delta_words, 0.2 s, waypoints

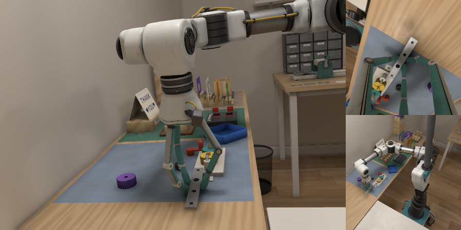R 3 294 592, 2 100 9, -98 0 19, 21, tips 0 -23 200, 10 9 198, -11 9 198. Camera 311, -3 23 97, 99 12 0

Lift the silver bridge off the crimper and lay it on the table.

R down 1 tipaway 0 open 2t500500500i501501500m499501500
